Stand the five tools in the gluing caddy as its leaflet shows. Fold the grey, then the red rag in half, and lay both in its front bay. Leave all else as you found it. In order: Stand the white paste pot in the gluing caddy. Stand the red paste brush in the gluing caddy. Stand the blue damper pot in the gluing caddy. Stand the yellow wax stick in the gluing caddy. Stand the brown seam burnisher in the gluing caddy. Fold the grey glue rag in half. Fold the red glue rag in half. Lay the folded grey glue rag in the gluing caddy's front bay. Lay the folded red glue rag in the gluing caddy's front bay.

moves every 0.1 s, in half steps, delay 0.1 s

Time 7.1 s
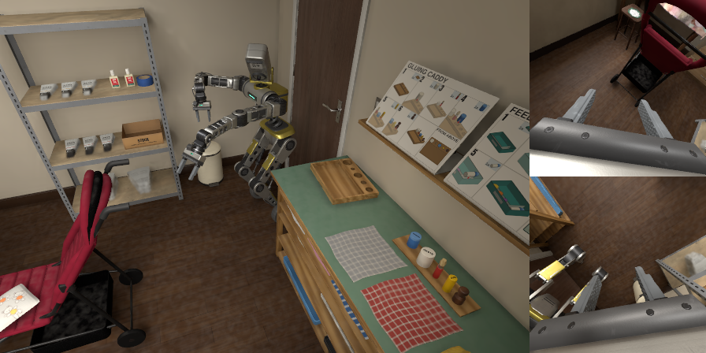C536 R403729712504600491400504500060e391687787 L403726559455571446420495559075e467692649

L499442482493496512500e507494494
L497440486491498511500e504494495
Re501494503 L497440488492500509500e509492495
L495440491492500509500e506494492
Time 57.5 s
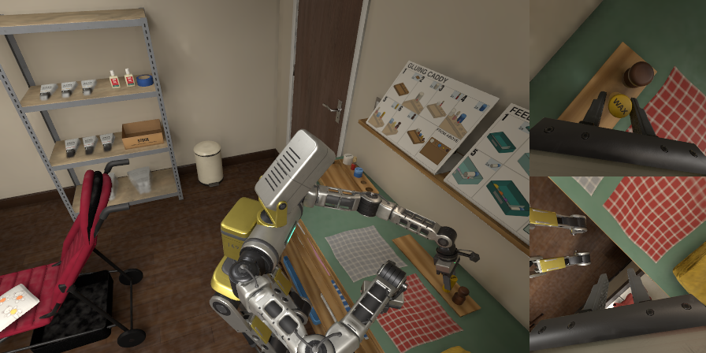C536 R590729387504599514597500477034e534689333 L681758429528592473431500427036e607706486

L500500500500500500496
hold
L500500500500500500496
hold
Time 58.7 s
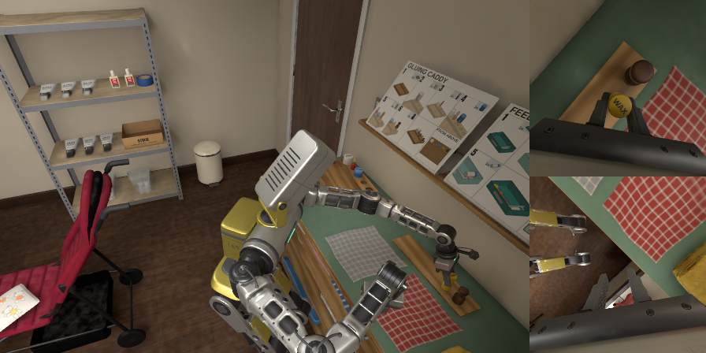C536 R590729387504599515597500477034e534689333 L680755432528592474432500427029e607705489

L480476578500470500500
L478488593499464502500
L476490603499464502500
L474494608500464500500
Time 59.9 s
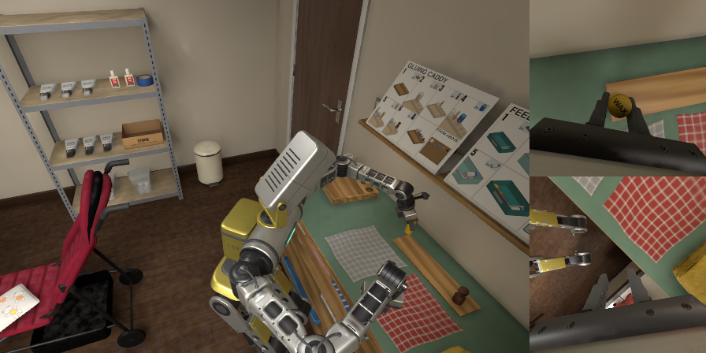C536 R590729387504599515597500477034e534690333 L664747498539592499499500400029e589700543

L472494607500468500500
L471496609501466503500
L471496609501466503500
L471494609500466500500
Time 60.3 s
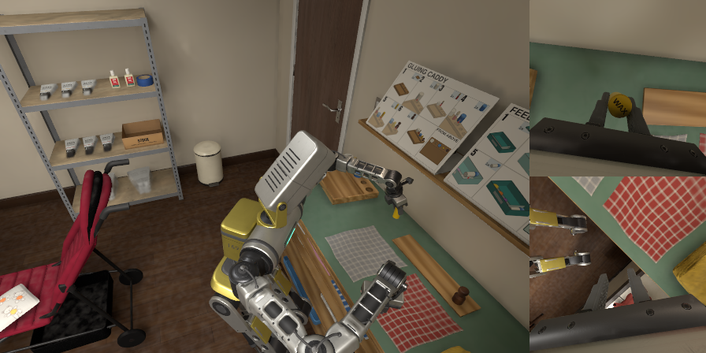C536 R590729387504599515597500477034e534690333 L658746522538592509524500403029e577699554

L471494609500466500500
L471494609500466500500
L469494609500466500500
L469494609500466500500
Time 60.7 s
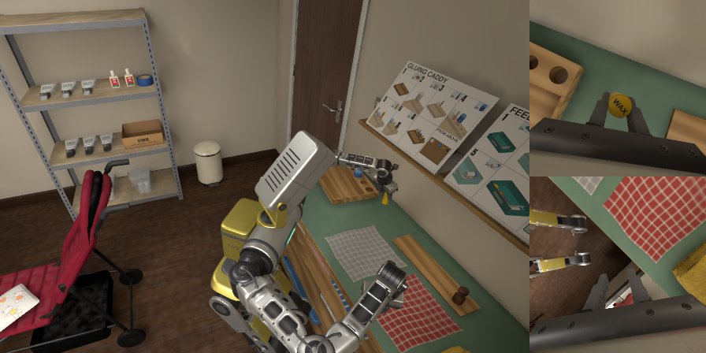C536 R590729387504599514597500477034e534690333 L651745545534592518548500412029e566697560

L469496609502466501500
L470496607502464501500
L470494607501464498500
L473496599500464500500
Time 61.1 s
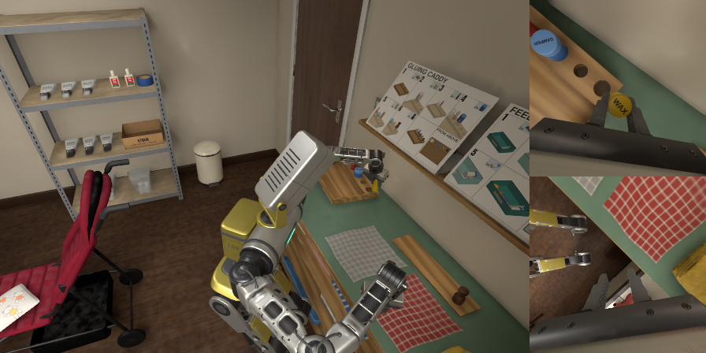C536 R590729387504599514597500477034e534690333 L645744569528592527569500428029e559696564

L475502589500466500500
L478512578502474501500
L481518566502486501500e492506503
L489514537
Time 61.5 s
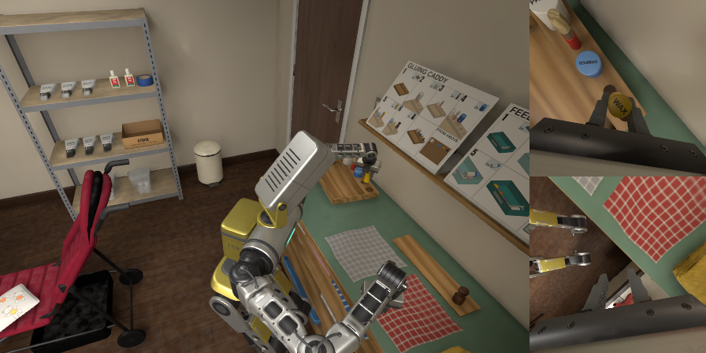C536 R590729387504599514597500477034e534690333 L639745588521592532583500444029e556696564

L497504512501498498500
hold
hold
L502508496
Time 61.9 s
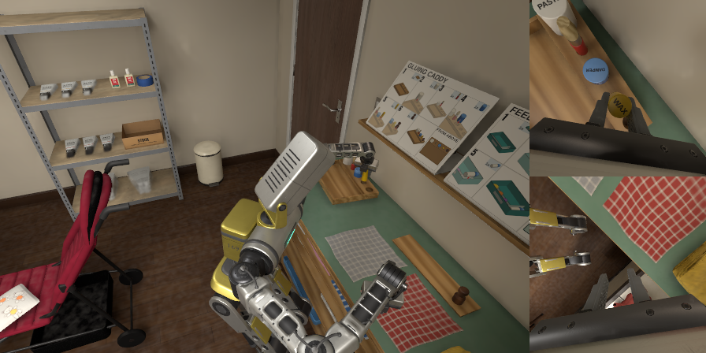C536 R590729387504599514597500477034e534690334 L639746591521592533584500446029e555696565

L500516496
L500518496
L500518500
L500520500
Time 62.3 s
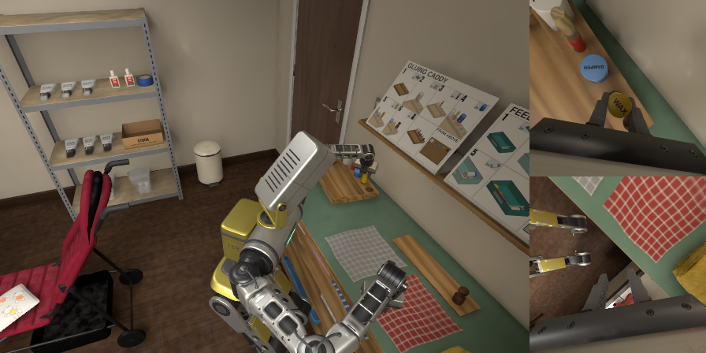C536 R590729387504599514597500477034e534690334 L639749590521592533584500446029e555696565

L500524500
L500526500
L500526500
L500516500
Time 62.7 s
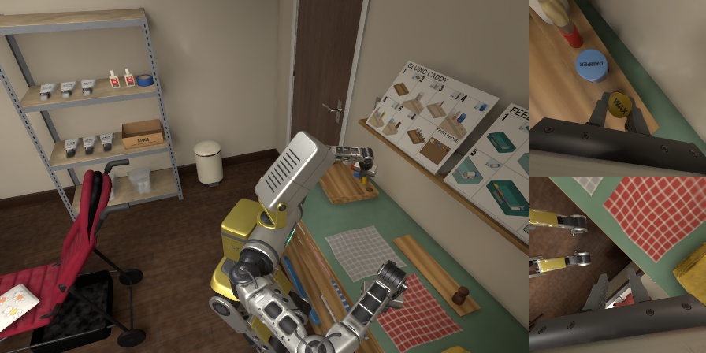C536 R590729387504599514597500477034e534690334 L639755590522592533584500446029e555696565

L500506500
hold
hold
L500500500499500502515
hold
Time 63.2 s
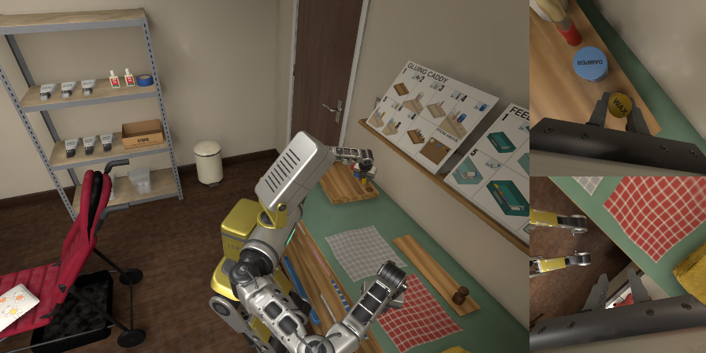C536 R590729387504599514597500477034e534690334 L639756590521592533584500446030e556696565

hold
hold
L496482494
L490452483
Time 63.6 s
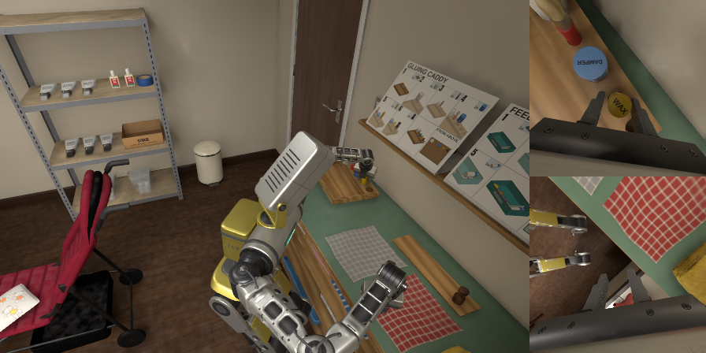C536 R590729387504599514597500477034e534690334 L639756590521592533584500446044e556697564

L486430466501502498500
L489424445501504498500
L499438426500512500500
L515462409501522498500
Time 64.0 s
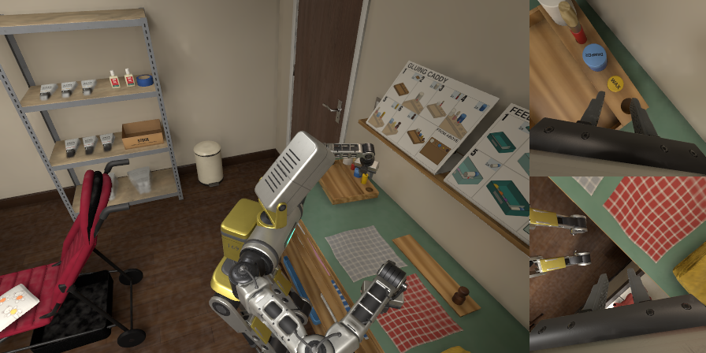C536 R590729387504599514597500477034e534690334 L636741581523592532582499443044e552695566

L526484398502526496500
L530496393502528496500
L531500391500528496503
L530502393500526496500
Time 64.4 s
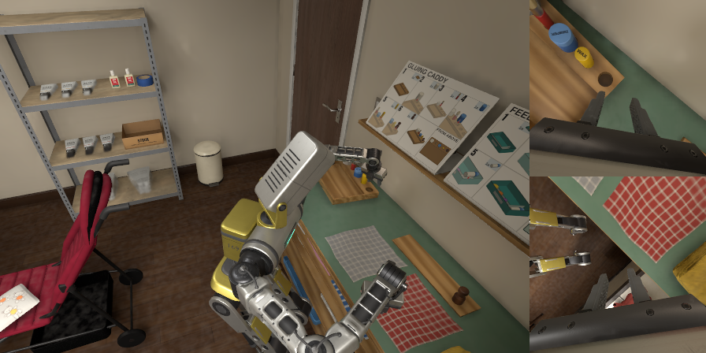C536 R590729387504599514597500477034e534690334 L642738559531591528570498428044e555696565

L530502393502526496500
L530502393502528496500
L530500393499528497500
L530500393499526497500
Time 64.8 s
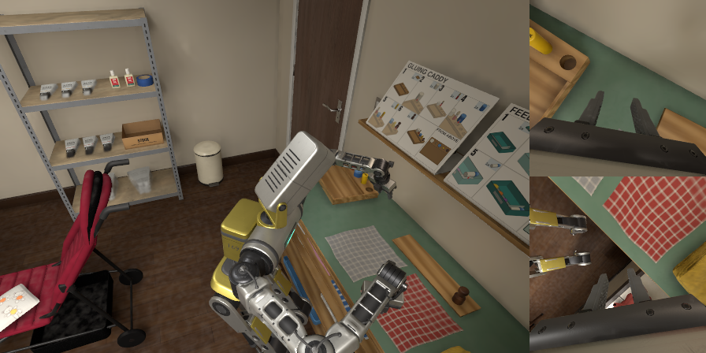C536 R590729387504599514597500477034e534690334 L647738538538590523556497417047e564697561

L530500393502526496503e556502470
Re496494498 L530500393502528496500e553498466
L528500393500528496500e553502462
L530500393500526496500e557504457
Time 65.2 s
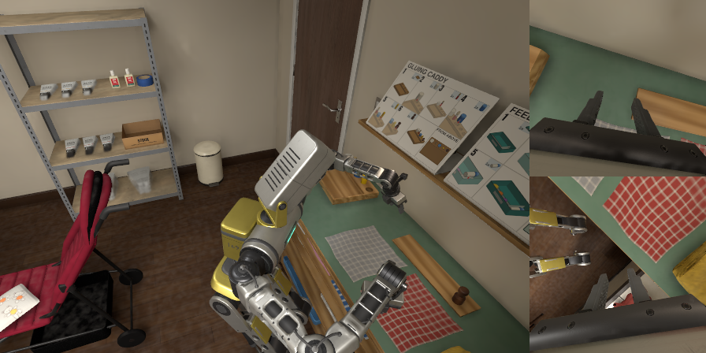C536 R590729387504599514597500477034e534689333 L654738512545588514535497407050e576698555

L530502393502526496500
L528500393502528494500
L528500393500528496503
L528500393500526496500
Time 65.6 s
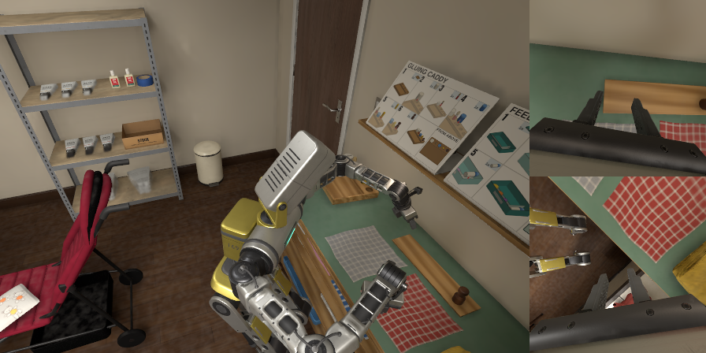C536 R590729387504599514597500477034e534689333 L661738489549587505516497401050e588699544

L528500393500526496500
Re500502500 L528500393502528496500e542498433
L528500393502528496500
L528500393500526496500
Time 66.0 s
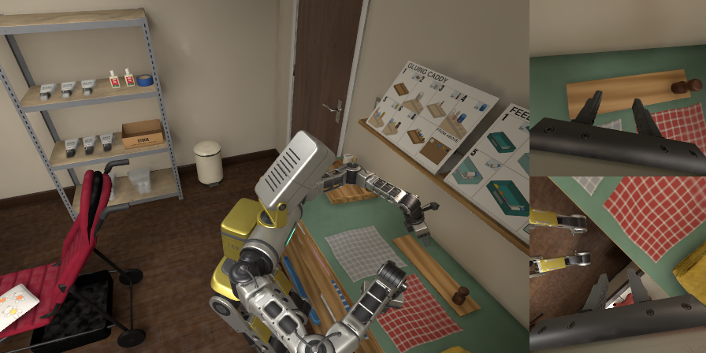C536 R590729387504599514597500477034e534689333 L667738465552586496495498400053e598700530

L528500393500526496500
L526500394501528494500
L526500394501528494503
L528500394500526496500e517498414
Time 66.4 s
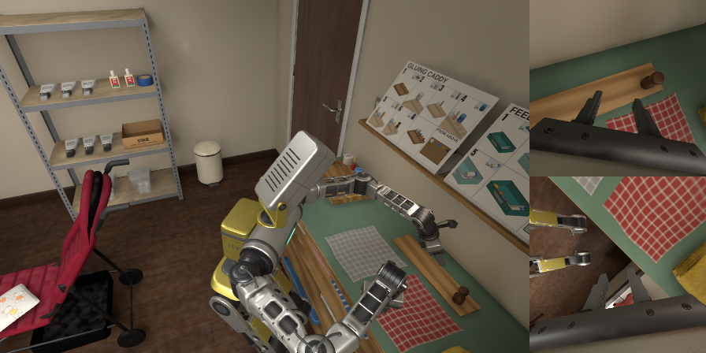C536 R590729387504599514597500477034e534689333 L673738442552584485475499403055e605700513

L524500402502524496500e513492414
L518498421502520496500
L513498449499512497500
L507498479
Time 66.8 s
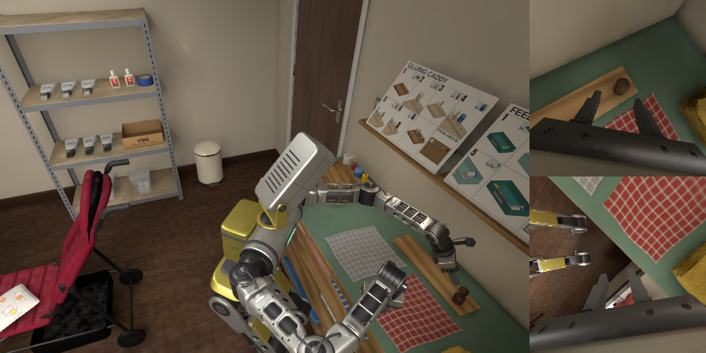C536 R590729387504599514597500477034e534690334 L677738422551583478460500408056e608700495

hold
hold
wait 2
L514526493500504500500
L530550485500508500500
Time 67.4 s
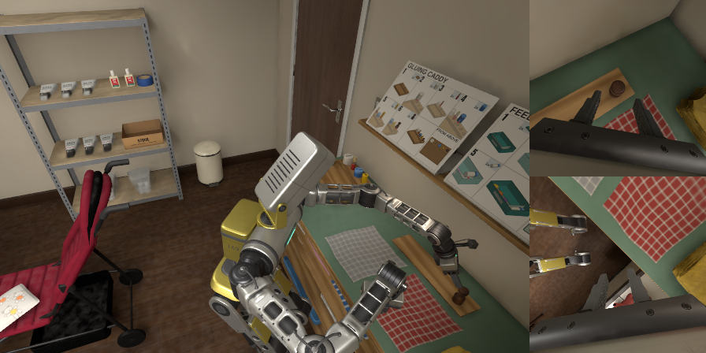C536 R590729387504599514597500477034e534690334 L678738421551583477459500409056e608700492

L536558483
L533554484
L533552484501502498500
L530548485
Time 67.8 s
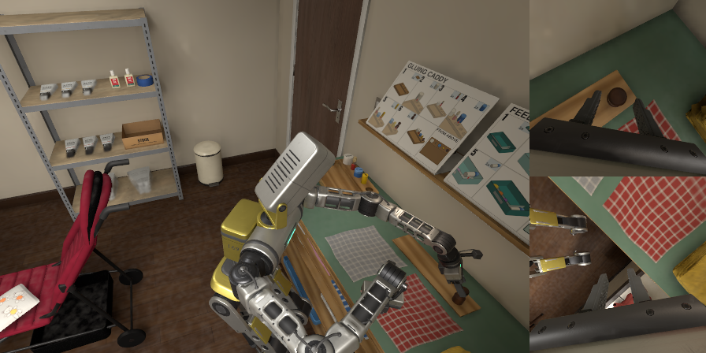C536 R590729387504599514597500477034e534690334 L685749418550583475456500410056e607705484

L519528491
hold
hold
L500500500500498500496
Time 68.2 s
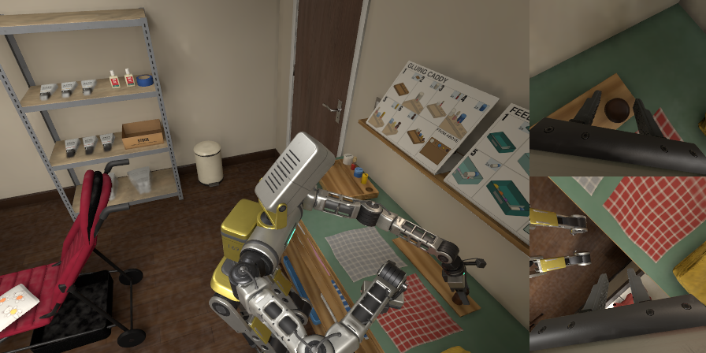C536 R590729387504599514597500477034e534690334 L689756416550583475455500411056e605708475

L500500500
L500500500500500500496
hold
L500500500500500500496
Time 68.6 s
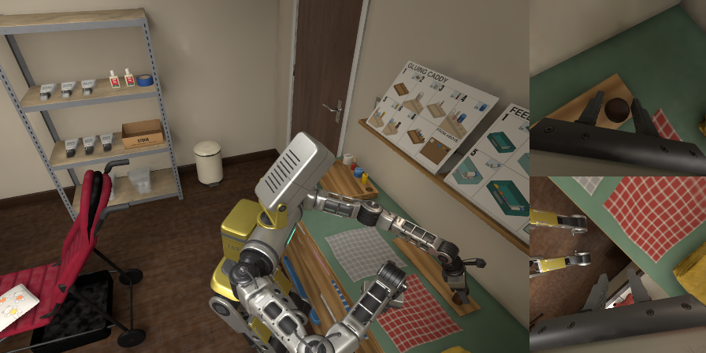C536 R590729387504599514597500477034e534690334 L689756416551583475456500410048e605708475

hold
L500500500500500500496
hold
L500500500500500500496
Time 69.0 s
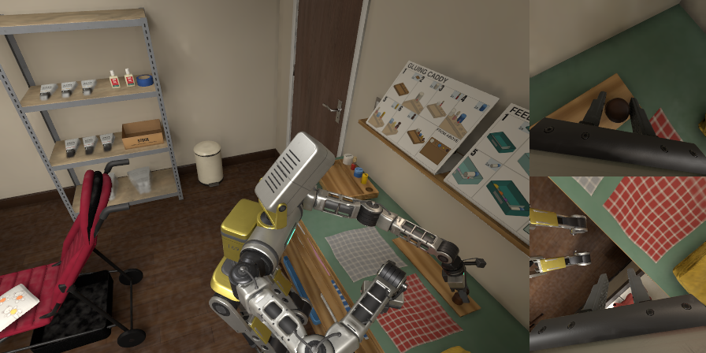C536 R590729387504599514597500477034e534690334 L689756416551583475456500410040e605708475

hold
L500500500500500500496
hold
L500500500500500500496
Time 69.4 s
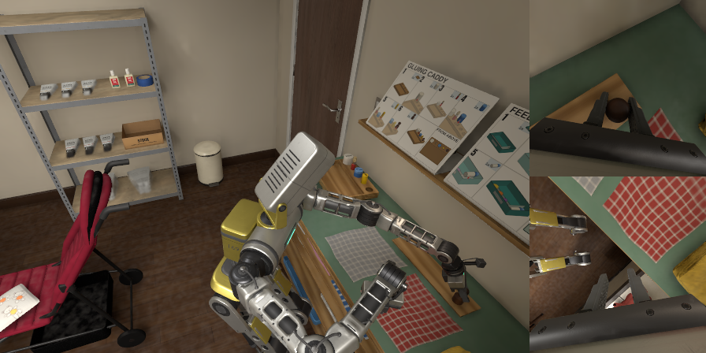C536 R590729387504599514597500477034e534690334 L689756416551583475456500410033e605708475

hold
L500500500500500500496
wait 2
L493476521500500500505
L487454547
L481456576500492500500
L475474594499482502500e504488613
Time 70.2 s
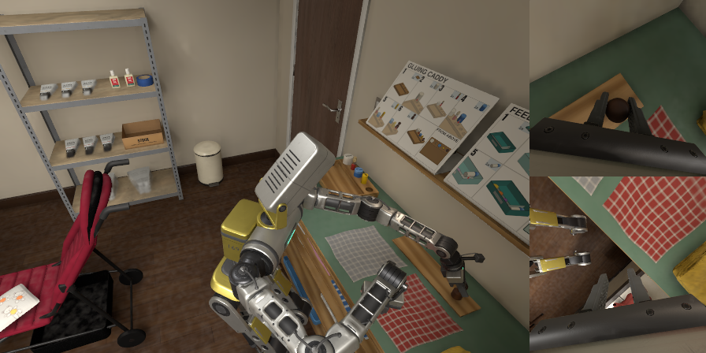C536 R590729387504599515597500477034e534690334 L688753419551582475456501410032e607706483

L474486602499480502500e497488610
L472490606500482500500e487492607
L472494606500484500500e482494599
L472496606499484502500
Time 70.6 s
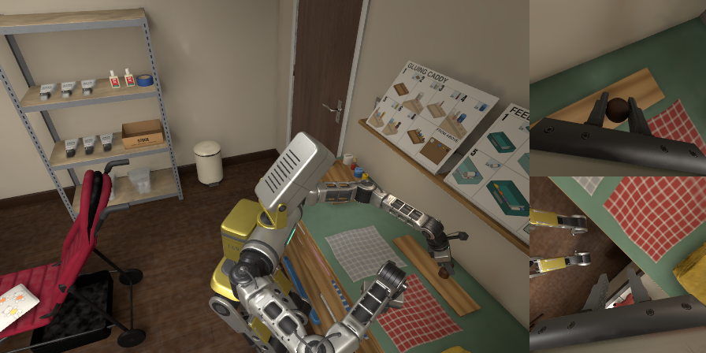C536 R590729387504599515597500477034e534690334 L682747441554582482467500405032e606704507

L472496606499484502500
L472496606502484501500
L472496606502484501500
L471496603500484500500
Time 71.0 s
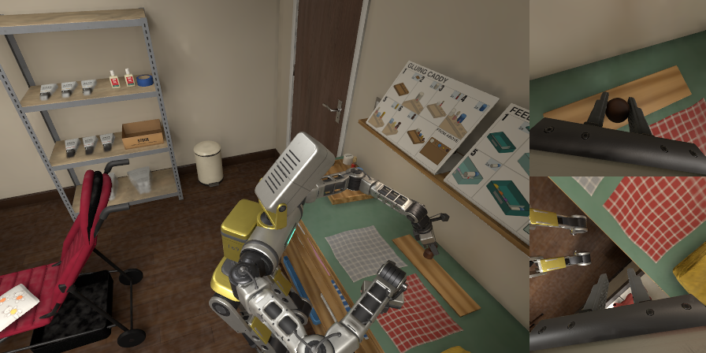C536 R590729387504599515597500477034e534690334 L677746461555582487478500403032e600704527

L471496603500484500500
L471496603500484500500
L473494604499486502500
L473494604499486502500
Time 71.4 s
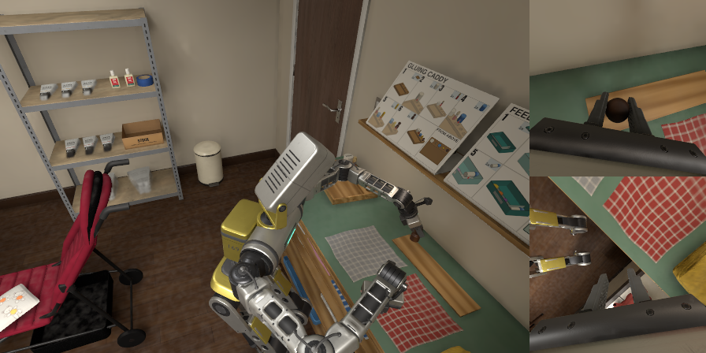C536 R590729387504599515597500477034e534690334 L670745487557582495491500400032e589703542

L473496604502484501500
L471496603502484501500
L471494603500484500500
L471494603500484500500
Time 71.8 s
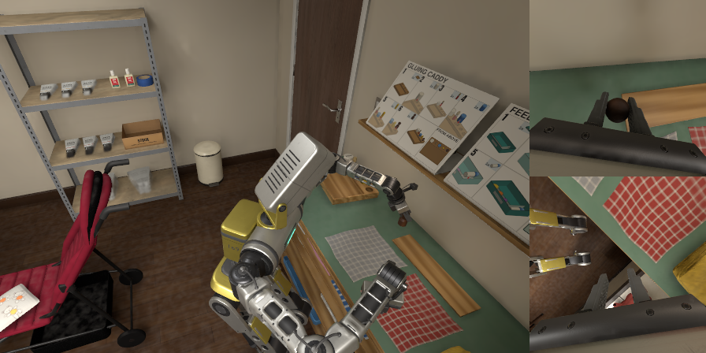C536 R590729387504599515597500477034e534690334 L664744509556583501502500400032e577701554

L471496603500484500500
L471496603500484500500
L472494606500484500500
L472494606500484500500
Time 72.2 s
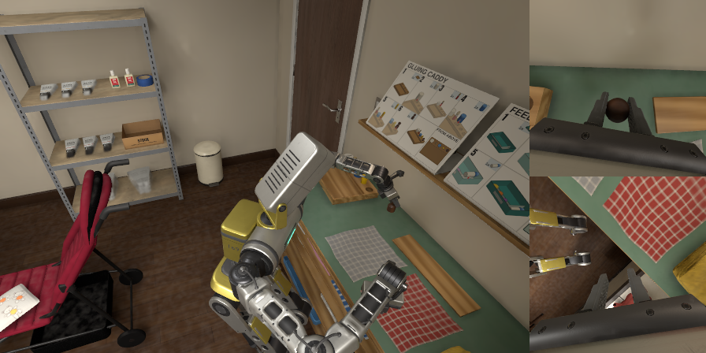C536 R590729387504599515597500477034e534690334 L658743532556582508514500401032e563698562

L471496603502484501500e449496517
L471496603502484501500e453500515
L471496603500482500500e456500512
L471500603500482500500
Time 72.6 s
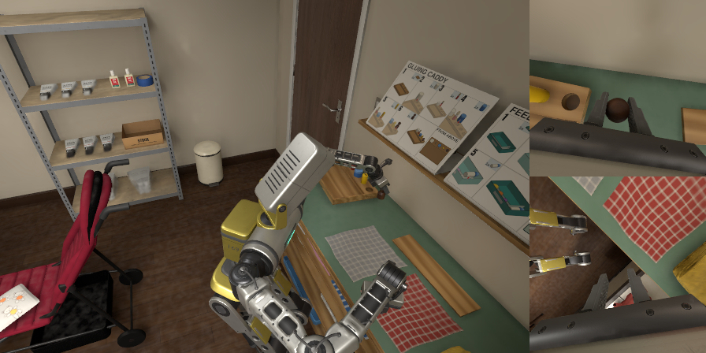C536 R590729387504599514597500477034e534690334 L652742555555582515526500403032e552697566

L475512589500486500500
L478520571500492500500
L489514541
L496504514
